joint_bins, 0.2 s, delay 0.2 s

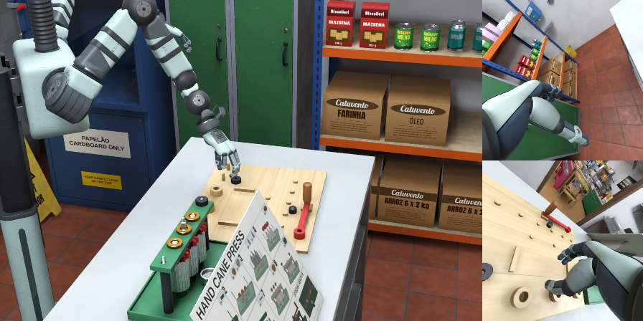R joints 138 -11 -7 121 23 -4 68, 452 -327 105, 0 0 -100, 37 -93 0, 42, tips 13 12 104, 20 67 105, 5 67 105, -9 33 55. L joints 151 54 44 119 60 0 -31, 489 277 246, 0 0 -100, -100 0 0, 81, tips 13 10 103, 18 -89 104, 3 -89 105, -11 -90 102. Torso joints 786. Base. Camera -88 -1901 1013, 31 83 -47, 93 -36 -3

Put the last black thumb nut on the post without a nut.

120 129 130 121 110 153 81 135 128 128 128 128 128 128 128 128 128 128 128 128 128 128 128 128 128 128 128 255 128 128 128 128 128 128 128 128 128 128 128 128 128 128 128 128
